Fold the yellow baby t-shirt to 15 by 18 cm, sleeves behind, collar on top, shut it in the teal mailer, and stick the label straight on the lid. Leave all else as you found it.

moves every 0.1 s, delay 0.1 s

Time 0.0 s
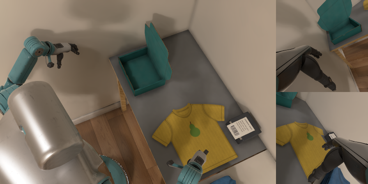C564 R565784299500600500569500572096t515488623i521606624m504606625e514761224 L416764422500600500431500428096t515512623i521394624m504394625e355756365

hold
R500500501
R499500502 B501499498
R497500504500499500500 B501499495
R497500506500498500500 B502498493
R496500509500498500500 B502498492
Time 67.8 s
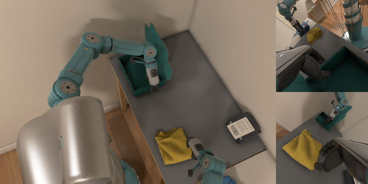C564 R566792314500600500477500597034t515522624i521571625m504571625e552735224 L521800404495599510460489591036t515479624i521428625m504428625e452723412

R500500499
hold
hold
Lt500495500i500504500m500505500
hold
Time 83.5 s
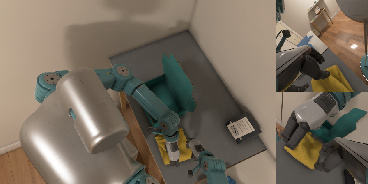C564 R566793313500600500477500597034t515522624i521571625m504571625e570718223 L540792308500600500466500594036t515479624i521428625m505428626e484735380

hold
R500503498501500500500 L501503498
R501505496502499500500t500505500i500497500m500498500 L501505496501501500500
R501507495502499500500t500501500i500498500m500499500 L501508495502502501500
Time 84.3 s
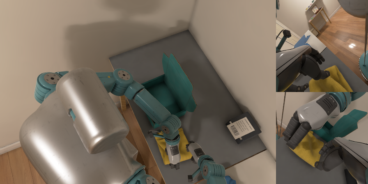C564 R566797310501600505475496597029t515525624i521569625m504569625e569718221 L541796305499600503469497595036t515479624i521428625m505428626e484738375

R501513497504498500500 L501513497503502501500
R501513497503499500500i500499500m499500500 L501514497502502501500
R501513498502499499500 L501514498502501500500e498508490
R500513499502499499500 L500513499e497510490
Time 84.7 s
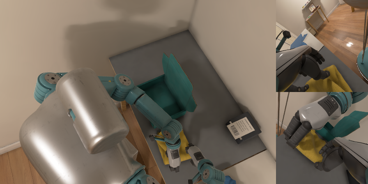C564 R567802309500600510473491596031t515524624i521570625m505570625e569720221 L541802304498600507472493596036t515479624i521428625m505428626e485740370

R499513500 L500512499501501500500e497508491
R500511500502500500500 L500512500501501501500e499505492
R500511499 L500511500e500504493
R500509499501499500500 L500509500501500500500
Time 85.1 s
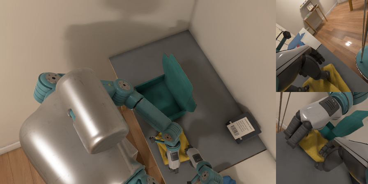C564 R566807309501599512472488595031t515524624i521569625m504570625e568723222 L542807303497600509473491596036t515479624i521428625m505428626e484743366

R500507500 L500507500
R500505500i500501500 L500505500501500500500
R500503499500500500500m501500500 Lt500499500
hold
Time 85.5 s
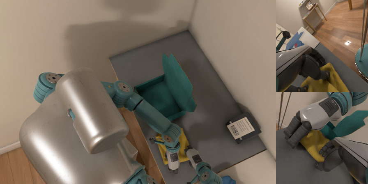C564 R566810309501599514471487595031t515524624i521569625m504570625e568724222 L542810303497599510473490596036t515479624i521428625m505428626e484744364

hold
Ri500501501
L500501500
Rt500503500i500499500m500497500 Lt500496500i500502500m500504500
Rt500504500i500495500m500496500 Lt500494500i500504500m500505500
Rt500504500m500496500 Lm500505500
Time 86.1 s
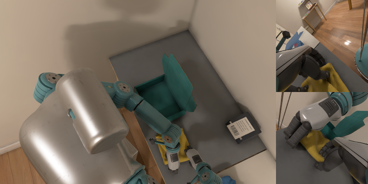C564 R566810309501599514471487595030t515524624i521569625m505569625e568724222 L541810303497599510473489596035t515479625i521428625m505429626e484744364

Rt500504500m500496500 Lt500494500i500504501m500505500
Rt500503500i500494500m500496500 Lt501494500i500504501m500505500
Rt500503500i500494500m500496500 Lt501494500i500505500m500505500
Rt500503500i500494499m500495500 Lt501493499i500507499m500506499
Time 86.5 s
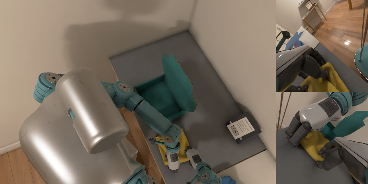C564 R566810309501599515471486595021t516529624i521565626m504565625e568724222 L541810303497599510473489596026t515475625i521433626m505435626e484744364

Rt500503500i500493499m500495500 Lt500493499i500507499m499506499
Rt499503500i500493499m500495500 Lt500493499m499505500
Rt499504500m500495500 Li500504500m500504500
Rt500504500i500498500m500495500 Lt501499499i500504500m500505500
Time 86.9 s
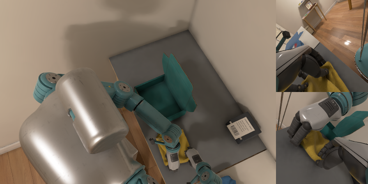C564 R566810309501599515471486595014t516531624i521560626m504561625e568724222 L542810303497599510473489596015t515471625i521440625m504442625e484744364

Rt500505500i500500499m500495500 Li500505500m500505500
Rt500506500m500494500 Li500505500m500505500
Rt500506500m500494500 Li500506500m500506500
Rt500507499i500501500m500499499 Lt500499500i500506499m500507499
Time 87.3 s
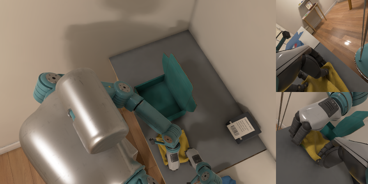C564 R566810309501599515471486595009t515534625i521559625m504557626e568724222 L542810303497599510473489596012t515472624i521444626m504446626e484744364

Rt500508499 Li500507499m500507499
Rt500509499 Lm500503499
Rt500505499m500498499 Lt501485497i499508497m501505497
Rt501516494i499492498m500493498 Lt503473492i498515493m501508495
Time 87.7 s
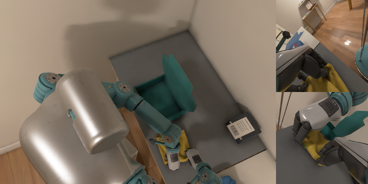C564 R566810309501599514471487595006t516538626i521561625m504557626e568724222 L542810303497599510473490596007t515473624i521450626m504451626e484744364

Rt502526488i499484494m500489496 Lt504466487i498519490m501511494
Rt503531484i499480492m500488495 Lm501511494
Lt504468487i498520490m501511494
hold
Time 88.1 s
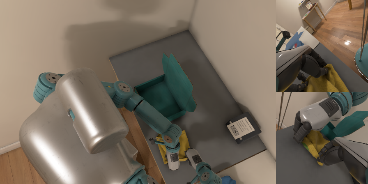C564 R566810309501599514471487595000t516544624i521558625m504553625e568724222 L542810303497599510473489596002t515469624i520451625m506453625e484744364

Lt504468486i498521489
Lt504467486
Li497521489
Rm502491496
hold
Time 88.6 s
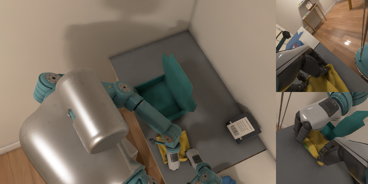C564 R566810309501599514471487595000t517544623i522558625m503552624e568724222 L542810303497599510473489596001t515469624i521452625m503453625e484744364

hold
hold
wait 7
R499500500 L500498501
R499495502499500499500 L500494502499499500500
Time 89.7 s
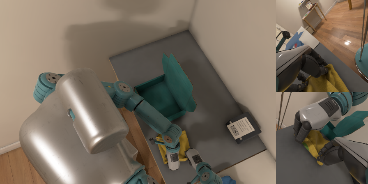C564 R566810309501599514471487595000t517544623i522558625m505552625e568724222 L542810303497599510473489596001t515469624i522452625m503453625e484744364

R499491503 L500491503
R499489504499499499500 L499489503498499500500
R499487505498499499500 L499487502498499499500
R499485506498499499500 L500486503498498499500
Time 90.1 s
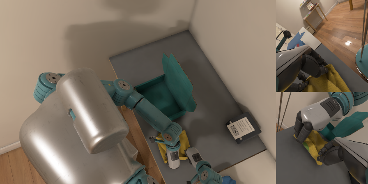C564 R566806310502599513470488595000t517544623i522558625m505551624e568722222 L541806304497600509472491595001t515468624i522452625m503453625e484743367

R499483507499499499500 L501484504t504467486
R499483507499499498500 L501484504499498499500
R500482507 L501483504498498499500
R501481507499500498500 L501482505498498499500
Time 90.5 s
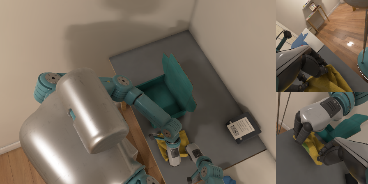C564 R566799313504599511469491595000t517544623i522558625m505551624e569720222 L542800305499600506469493595000t514468624i522452625m503453625e483742371

R501480508499499498500 L502481505498498499500
R501480508499499498500 L502482506499498498500
R502480509499499498500 L503482506499498498500
R502480510499499498500 L503481507498498498500
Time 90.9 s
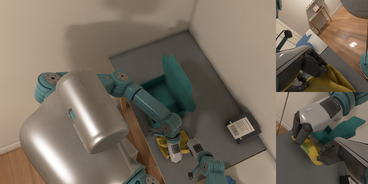C564 R566791316507599509468493594000t517544623i522558625m505551624e570718223 L542792307501600504466497594000t514468624i522452625m503453625e483740376

R502481510499499498500 L503482507498498499500e500491511
R502481510499499498500 L503483509499498499500e502486513
R502482511 L503483509500498499500e503483514
R501483512500499499500 L502483509e502486512
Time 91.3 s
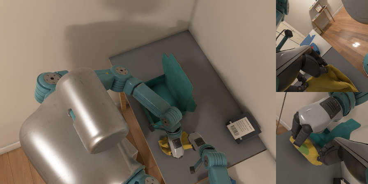C564 R567782320510599508466496594000t517544623i522558625m505551624e572717225 L544784311503600502463499593000t514468624i522452625m503453625e483736380

R501484513500499498500 L502485510500499499500e500489511
R501484513500499498500 L502485511500499499500e500486512
R501486513499499498500 L502486511500498499500e501483512
R502487513 L502487511e500486511
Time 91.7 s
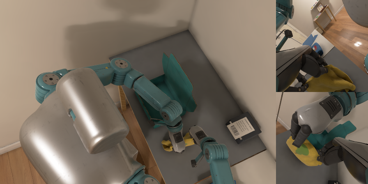C564 R568775325512599508465497594000t517544623i522558625m505551624e574718229 L545777315504600502461500592000t514468624i522452625m503453625e483730386

R502488513500499499500 L501489511e498491509
R501488512500499498500 L501489511500499499500
R501489512 L501490510
R500491511 L501491509500499500500
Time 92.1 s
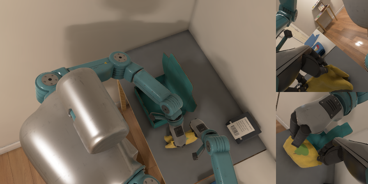C564 R569770331514599507464498593000t517544623i522558625m505551624e576719234 L546772320506600502460500592000t514468624i522452625m503453625e483725390

R501493509500500499500 L501493509500499500500
R501494508 L501494508
R500496505
L500499501501500500500
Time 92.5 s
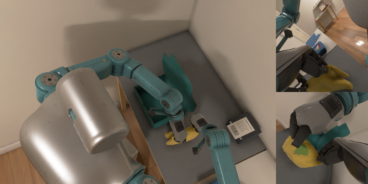C564 R569766335516599507464499593000t517544623i522558625m505551624e577719239 L546769324506600502459500591000t514468624i522452625m503453625e482723392

hold
hold
hold
hold
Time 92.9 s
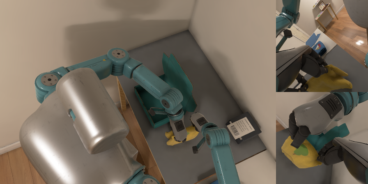C564 R569766335516598507464499593000t517544623i522558625m505551624e577719239 L546768324506600503459500591000t514468624i522452625m503453625e482723392

hold
hold
hold
hold
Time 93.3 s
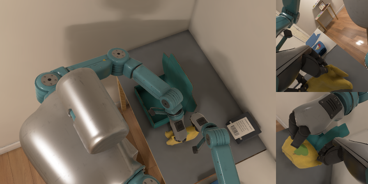C564 R569766335516599507464499593000t517544623i522558625m505551624e577719239 L546768324506600503459500591000t514468624i522452625m503453625e482723392

hold
R497500503 L497500503
R495500507500499500500 L494500506
R492500509e503500510 L493500508
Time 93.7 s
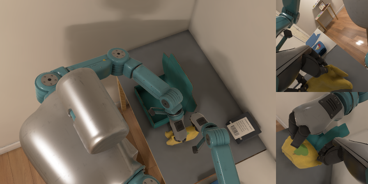C564 R569766336516599507464499593000t517544623i522558625m505551624e577720239 L546768324506600503459500591000t514468624i522452625m503453625e481723393

R492501510 L492500509500499500500
R491501510 L492500510
R490501511 L491501512
R490501513 L491501513
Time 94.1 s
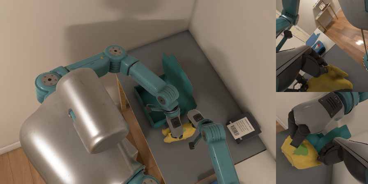C564 R565766340516599507463499593000t517544623i522558625m505551624e578720244 L542768328506600503458500591000t514468624i522452625m503453625e478724397

R490501514t502527486 L491501513
R490501515 L491501514
R491501516 L491501515
R491501517 L491501517
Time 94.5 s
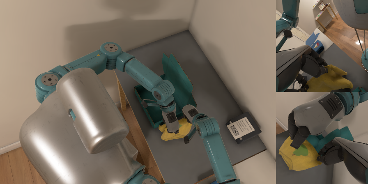C564 R561767346515599507463499593000t517545623i522557625m505551624e579723251 L538769334506600503458500591000t514468624i522452625m503453625e473724401

R490501518 L491502518
R490502519 L491502519
R491503520 L491503519
R491503520500499500500 L491504519
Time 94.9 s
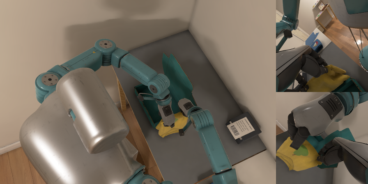C564 R557767353516599507463499593000t517545623i522557625m505551624e578726259 L534770341506600503458500591000t514468624i522452625m503453625e467725406

R490504520 L492504519e485498510
R490505520499500499500 L492505519499500500500e483499510
R491505520 L491506519498500499500
R491507520498500499500 L491508520498500499500
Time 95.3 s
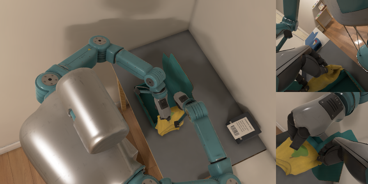C564 R553769362516599506462500593000t517545623i522557625m505551624e577728269 L531771350506600502458500591000t514468624i522452625m503453625e460724410

R491509520498501499500 L492509520498500499500
R492511520498501499500 L493510519498500499500
R492512519498500499500 L493510518498500499500
R492512518498500499500 L492511518498500499500
